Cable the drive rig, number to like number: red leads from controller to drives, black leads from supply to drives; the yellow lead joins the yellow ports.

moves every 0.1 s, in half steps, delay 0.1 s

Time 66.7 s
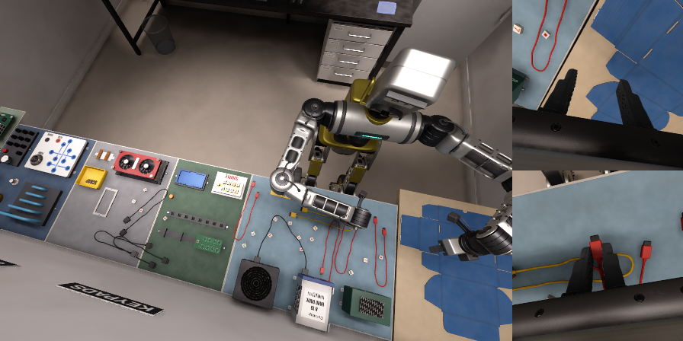C570 R581757295510597523598494481014e512703314 L648725257499600494599502511051e704689304

R446494501478474504500e450482527 L479510506505506497500
R444494498478474504500 L479512506505506497500
R444494492477476506500 L479512506505508497500
R444496486477476506500 L477512508505508497500
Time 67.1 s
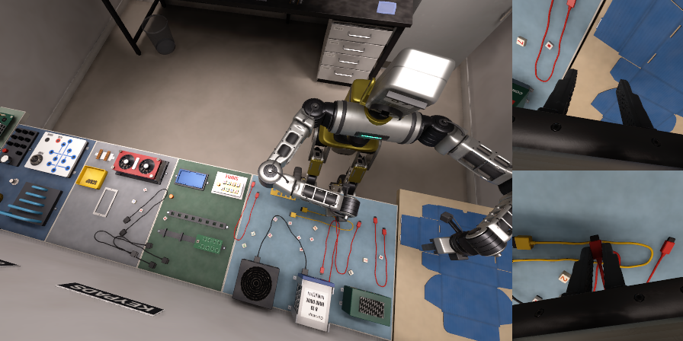C570 R569755295504600507600496502014e502699320 L644727259501600498600499506051e701689302

R443498481479474506500 L474514509507508498500
R442498477479474506500 L472514509507508498500
R440498476479476508500 L472512509507508498500
R440498476479478508500 L472512511507508498500
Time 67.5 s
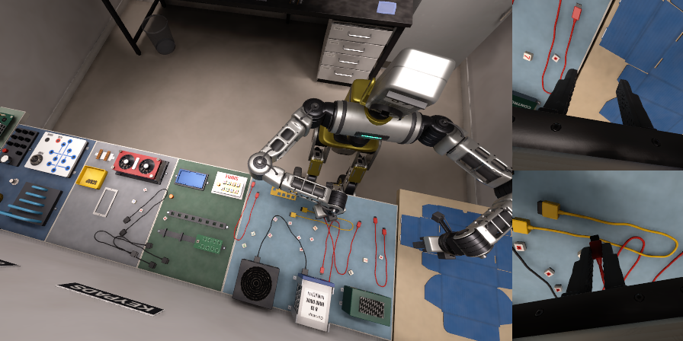C570 R556754291500600491598502521014e493697327 L638730261503600503600497499051e697690298

R444498477478478510500 L472516511507510498500
R448498478481478509500 L468518511507512498500
R461498484486484506500 L454522514507514498500
R476498491490490505500 L438530519507518498500e453506474
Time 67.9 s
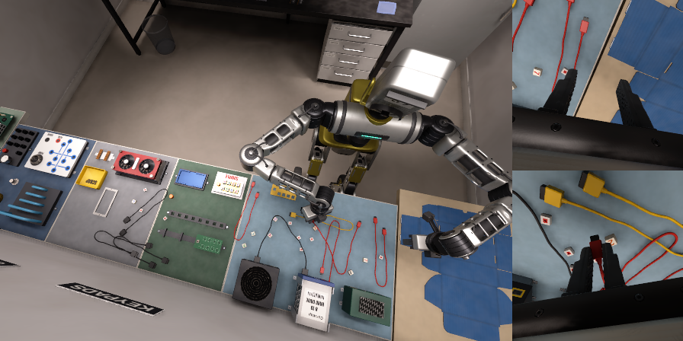C570 R544754286496597476592513536014e486697336 L631734263505600508600496491051e692691295

R489498495 L425538522506524500500e447506474
Re498498501 L416542523508526502500
R498500499500500500500 L414540525508526502500
L414540525507526504500
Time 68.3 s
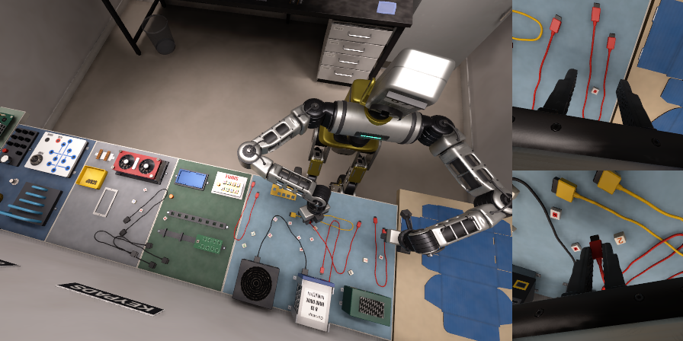C570 R542753285495596472591516538014e484697338 L614742268507599512596497473051e680692289

L418544524507524504500
L425538522505524504500
L443528517503518503500
L461518512503510503500
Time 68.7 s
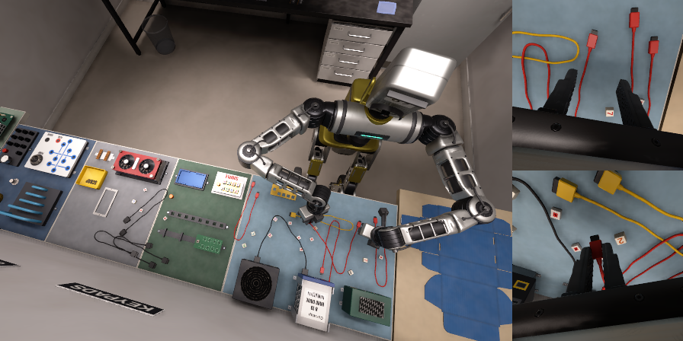C570 R542754285495596472591516538014e484697338 L597751274507598516590500456051e664697285

L482508505502506501500
L496502501
hold
hold
L506510508507500498493
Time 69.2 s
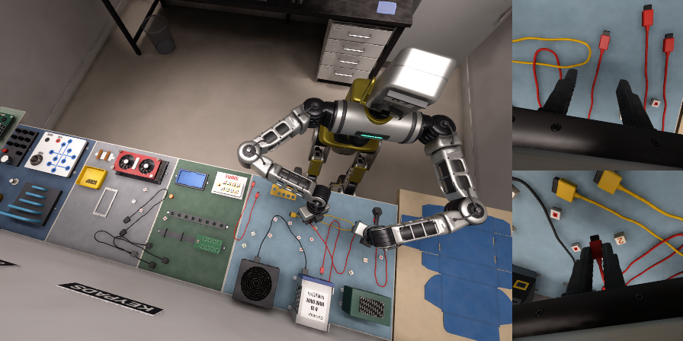C570 R542754285495596472591516538014e484697338 L594752275508598517588501452051e659699284

L513524518515500492479
L521538529522500488500
L523544536525500485493
L520546531523500486500
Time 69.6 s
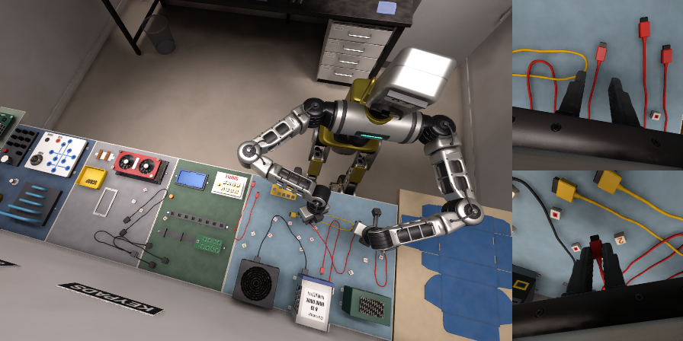C570 R542754285495596472591516538014e484697338 L596757278513596526588501452030e658702285

L517546522518500489500
L509540513
L503532505
L500520500
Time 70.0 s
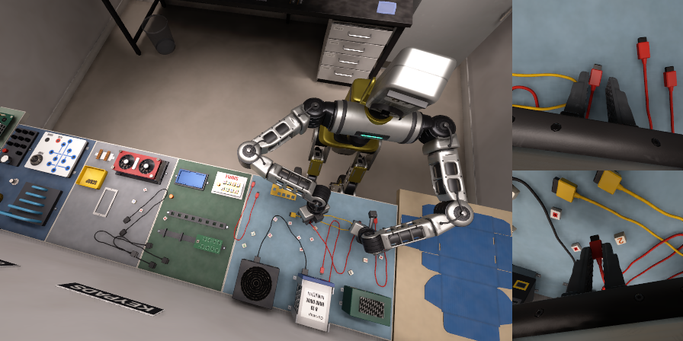C570 R542754285495596472591516538014e484697338 L600767283520590539588500453023e657709285

L499512498
hold
L500502500
hold
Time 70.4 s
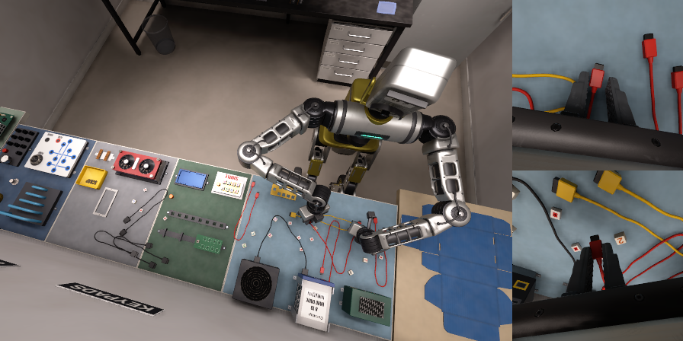C570 R542754285495596472591516538014e484697338 L600770283520590538588500453023e656710285

hold
L500502500
hold
hold
L500504500500500500477
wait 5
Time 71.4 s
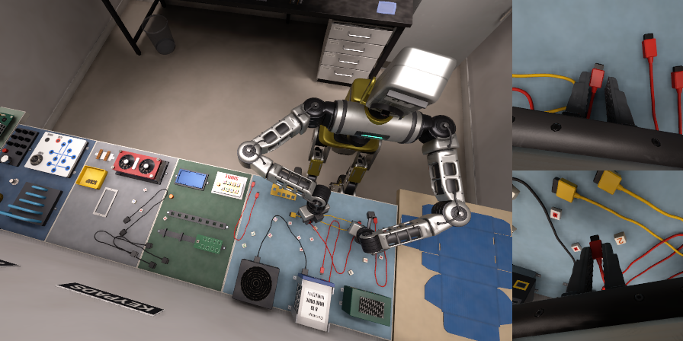C570 R542754285495596472591516538014e484697338 L600770283521590538588500453014e656710285

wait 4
L500496500
R501496498501502498500 L500484500500498500500
R502480494501508496500 L499462496496492501500e509476496
R501462490499516496500 L499440489490486499500e514462496
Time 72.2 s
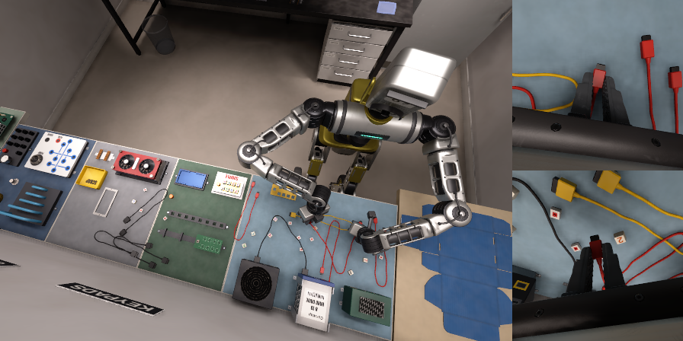C570 R542753285495596473592515537014e484696338 L600768283520590538589500454014e656710285

R502444486500524494500 L499422483484480499500e514454496
R503432482500528492500 L498412479480474498500e520444497
R504426480500532492500e512468489 L500410477480472498500
R502426480502532492500e514464487 L500410479481472501500
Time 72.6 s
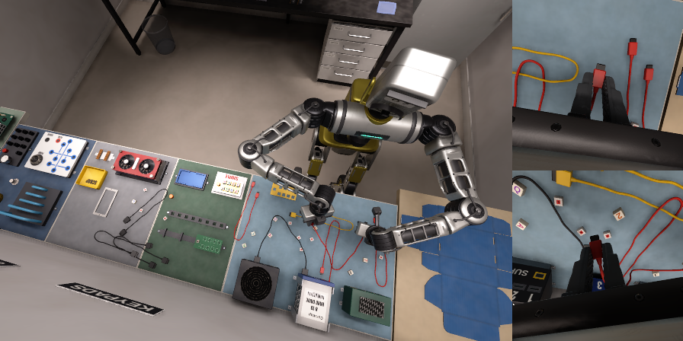C570 R543740282495596474598510519014e485692337 L600750279515595529595494470014e660699284

R503432476502532492500 L499416475480470503500
R503444474502532492500 L498430472480470503500e511454505
R503454470500532494500 L499442468480470503500e510444509
R503464470500532494500 L499452466482470503500
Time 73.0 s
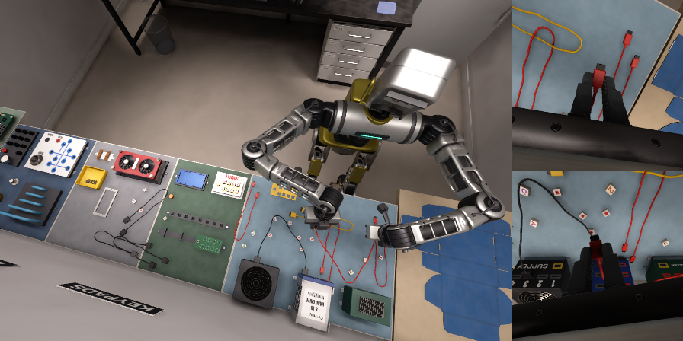C570 R543726276495597476600504495014e489685333 L599733273508598517599493493014e663688285

R503468468500532494500 L499456466482472505500
R504468466500532492500 L498456464481472507500
R505468468500532492500 L500456465483470508500
R503468468500532494500 L500458465483470508500
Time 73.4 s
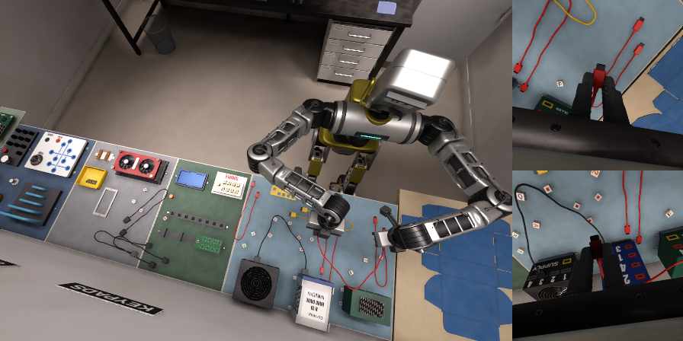C570 R544719269495597478596498471014e494682329 L599723266501600504599498516014e665680287

R503468468500532494500 L499458466483470508500
R505468468500530494500 L499456466485470510500
R505468468500530494500 L499456466486472511500e508474509
R505470470500532494500 L501458467486472511500
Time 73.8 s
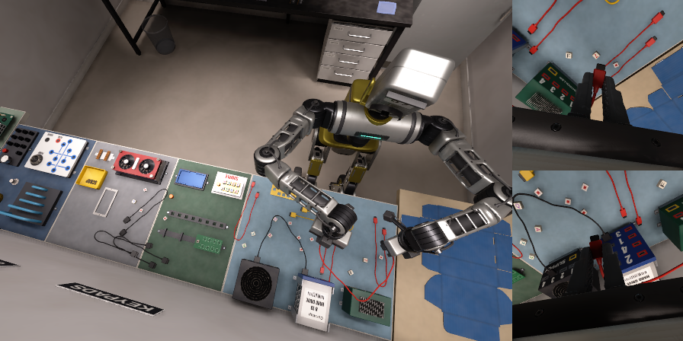C570 R545712262495598480586494449014e500678325 L599713258495600492592508538014e667676288

R502476480500534494500 L502468478489470509500
R501484490497534495500 L501478488491468508500
R502490501495534494500e501488504 L503486497494468507500
R502494507494534492500 L505492504496468505500
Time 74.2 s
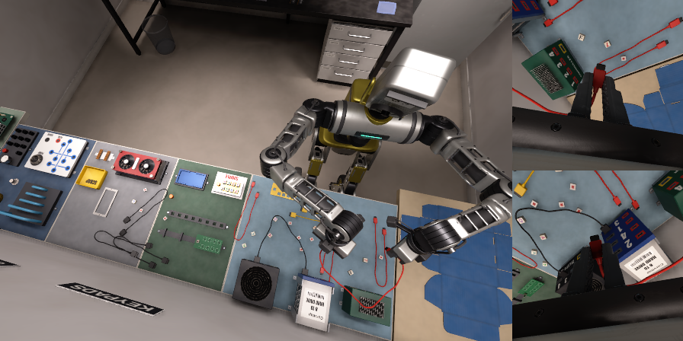C570 R545707258494598480569490429014e505676322 L599707254491598483580517557014e668672290

R501496511494536492500 L507496506498468506500
R501496511494536492500 L505498506500468506500
R501496511496534493500 L504498507500468508500
R503496511496534493500 L506498508500468508500
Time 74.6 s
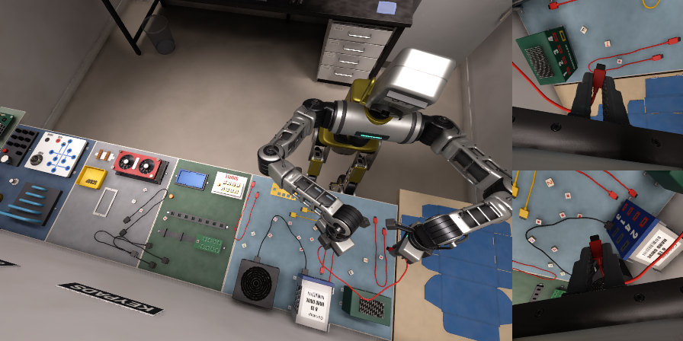C570 R546706261494597477547482413014e503674324 L600706255492597479563521575014e670671291

R503498511494536492500 L506496508500468508500e510490507
R501498511494532492500 L505496506500470506500
R500498506497520495500 L503498505499482504500
L501502502500494500500
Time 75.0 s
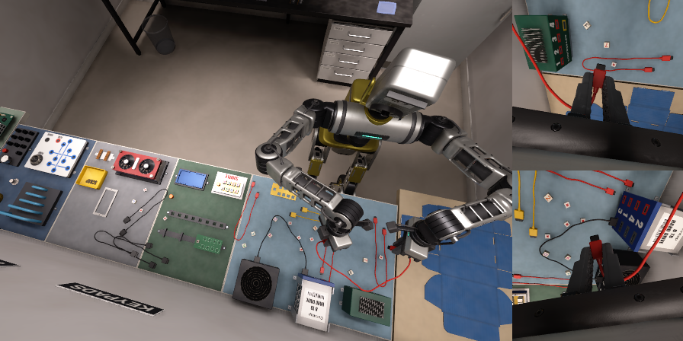C570 R546705263494597475523477406014e501674325 L601705257491597477543525587014e672670292

hold
L500500500
hold
hold
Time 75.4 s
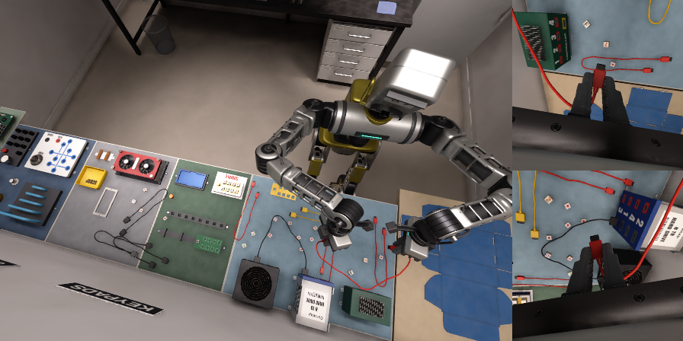C570 R546705263494597475522477405014e501674325 L602705257492597477542524587014e673670292

R501498504497516495500 L501498502499486504500
R501498511494530492500 L505498506498472508500
R500496513494534492500e491492510 L507496506500468508500
R501496511495534490500e493490510 L507496506500468508500
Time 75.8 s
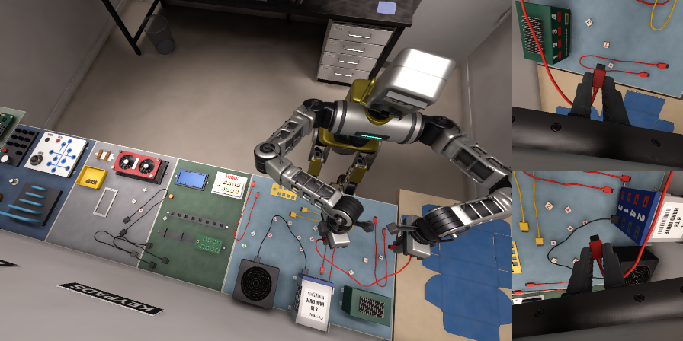C570 R547705264494596473507474404014e500674326 L602705258491596475529527592014e673669292

R501496511495536490500 L506496508500468508500
R501496511495536490500 L504496507499468510500
R503496511495534490500 L505496506499468510500
R503498511495534490500 L507498506500468508500
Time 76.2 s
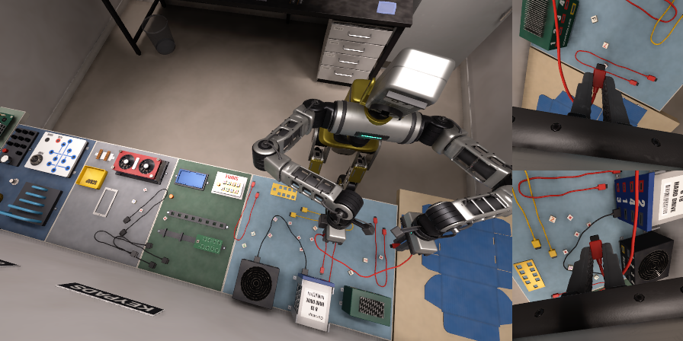C570 R547704267493595471479470407014e499673328 L603704259491596472504528596014e675669293

R501496511495534490500 L507498506500468508500
R501496511495534490500 L504496507497470510500e510490507
R501498511495534488500 L504496507497470510500
R501498511495534488500 L506496508499468510500
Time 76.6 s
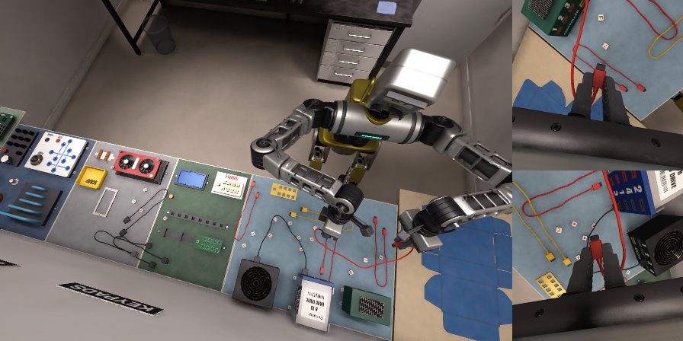C570 R547703269493595469454469417014e497673329 L605703261491595469479529594014e677668294

R501498511495534488500 L507498506501468511500
R503496511493534490500 L507496506499470510500
R503496511493534490500 L506496508499470510500
R501496511493534488500 L504496507499468512500
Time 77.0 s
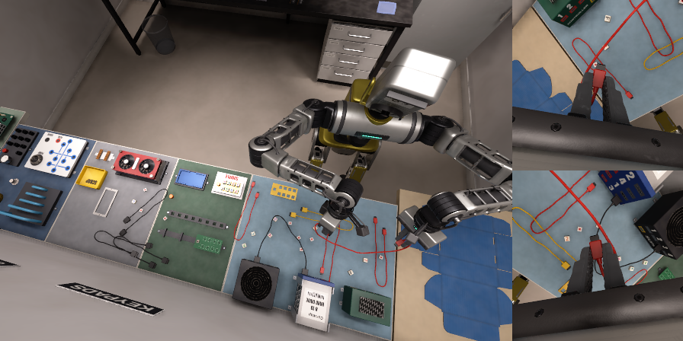C570 R548703272492594466432470434014e496672331 L606703262492594467455527585014e679667295

R501496511496534486500e495490511 L505496506499468512500
R503496511495534488500e495492509 L507496506499470512500e508492509
R503496511493534488500e496496507 L506498508500470513500e508490509
R501498511493534488500 L506498508500470513500
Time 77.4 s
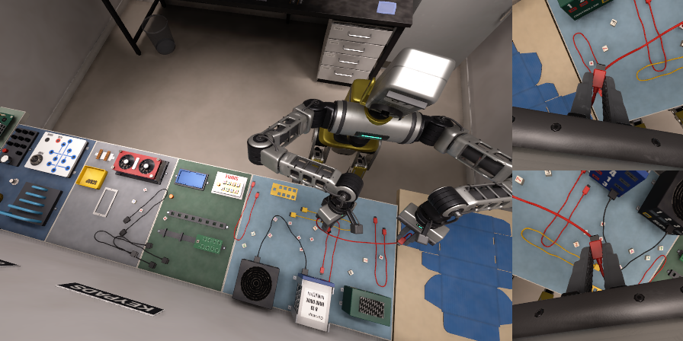C570 R548702274492593464414475455014e495671332 L607702264491593464434522572014e681666297

R501498511494532486500 L504496507499470512500
R501496511494532486500 L504496507499470512500
R501496511494534486500 L507496506500470513500
R501496511496534486500 L507496506500470513500
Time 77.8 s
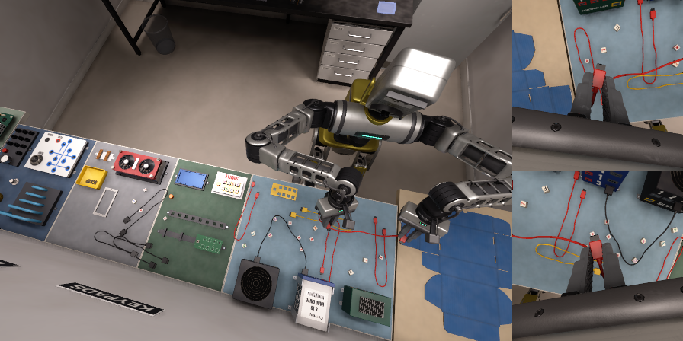C570 R548701276492592461404483480014e494671334 L608701265491592461417515554014e683665298

R503496511496532486500 L505496506499468512500
R503496511494532486500 L504496507498470514500
R501496511493532488500 L506498508498472514500
R502496509493530488500 L507498506499474512500
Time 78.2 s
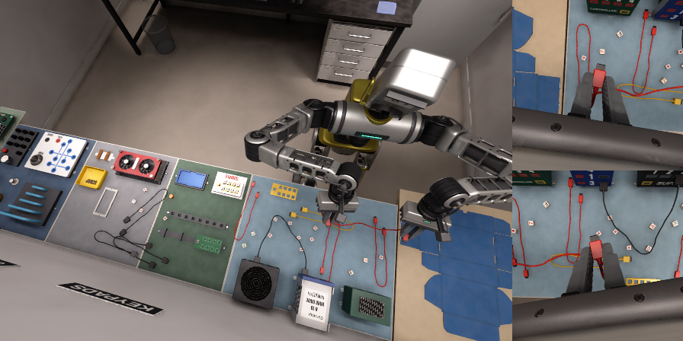C570 R549701279492591459400493505014e493671335 L609701267491591459406506534014e684665299

R502498507495522490500 L503498503500480508500
R500500506498514493500 L501498502500486506500
hold
R500500500500502500500
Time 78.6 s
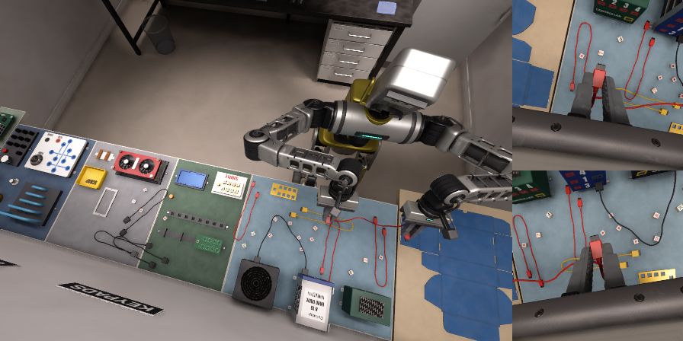C570 R549700280491590457402500520014e492670336 L610700267492590457402501520014e685664300

L500500500500500500500
hold
hold
R502512492 L496510493
R503526482e502506494 L490522485e493504494
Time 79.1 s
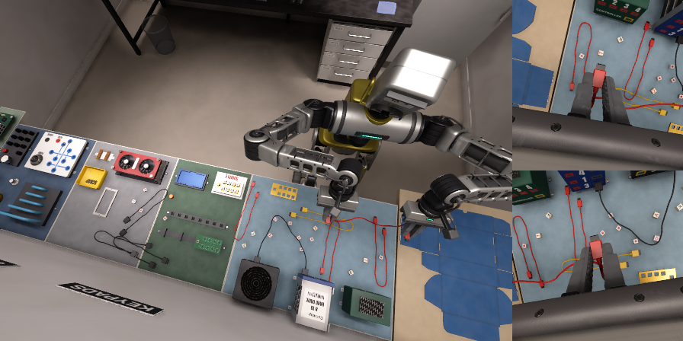C570 R549700280491590457402500520014e492670336 L610700267492590457402500520014e685664300

R503546468500502500500e506514487 L484540470e487510488
R505562456e509526478 L476552460500502500500e481520480
R507576448e512534472 L472562452e476526476
R508578444e515536471 L473566450
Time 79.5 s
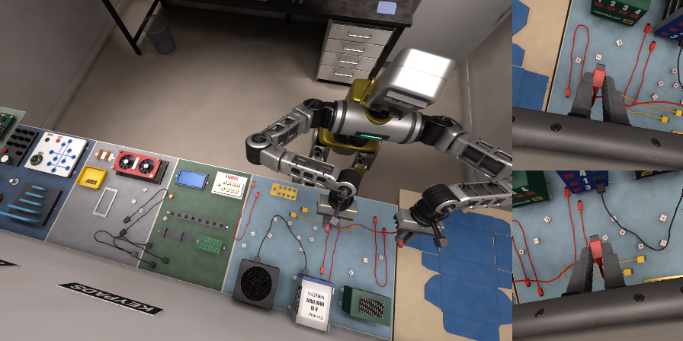C570 R550710274491590457402500521014e494674332 L607708262491590457402501521014e682667297

R508578444498502499500e517534472 L473566450499502502500
R506578443 L471566450
R506580443500502500500 L471566450500502500500
R508580444 L471566450
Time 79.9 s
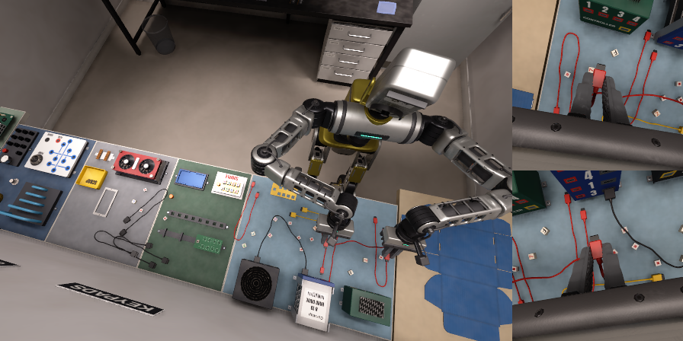C570 R551727261490590457403500522014e498682326 L601723251490590458402500522014e676674292

R508578446498502499500 L473566450500502500500
R508578446 L472566452
R507574448 L474562453498502501500
R504566451e534532477 L476556455
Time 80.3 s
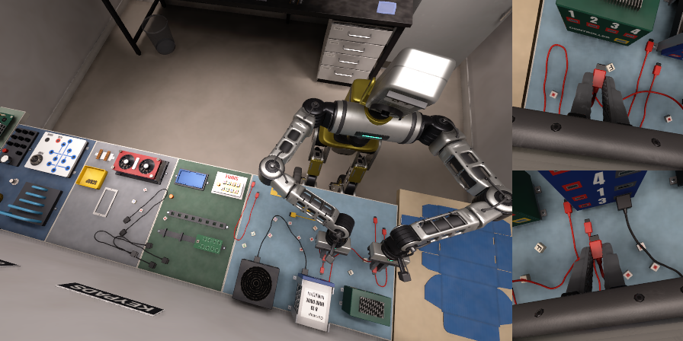C570 R553745249490590457403500524014e504691319 L594738240490590458403500523014e667682287

R502550459500502500500e530522482 L482542463500502500500
R499534466 L486530471
R497522474 L492522477e478510496
R495514480 L495516480e486506498
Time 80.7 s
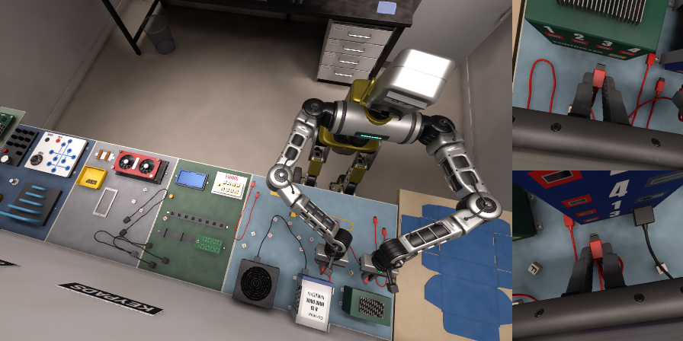C570 R553756240489590458403500525014e510697315 L590748231490590458403500524014e660689285

R496510486 L496510486e490504499
R498508491 L496506491
hold
hold
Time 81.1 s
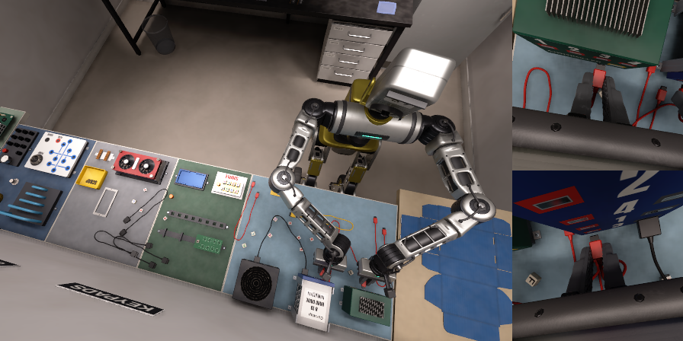C570 R552759236489590458403500525014e512699314 L589750228490590458403500524014e657689285

hold
R501500498 L501498498
R499502498 L501498496499500502500
R499502496 L499498496
R498502493498500499500 L497498495
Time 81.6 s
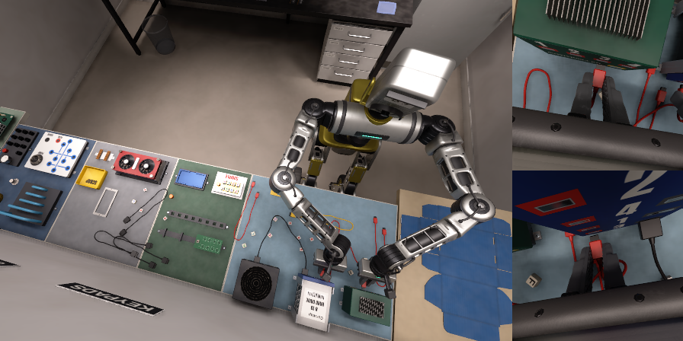C570 R553759236489590458403500524014e513699314 L589750227489590458403500524014e658690285

R498502491 L496498491
R496500491 L497500489498500499500
R496500486498500501500 L496500484496500501500
R494500479496500501500 L495500480493500502500
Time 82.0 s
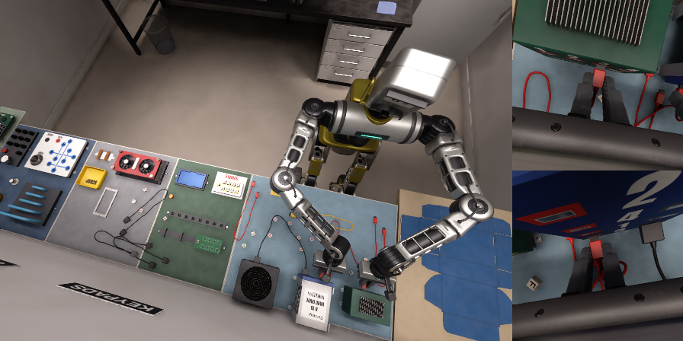C570 R552759235490590457403500524014e513699314 L588750226489590458403500524014e656690285

R493500473493500502500 L493500473
R492502471491500502500 L493500475493500502500
L494500477
R494500479
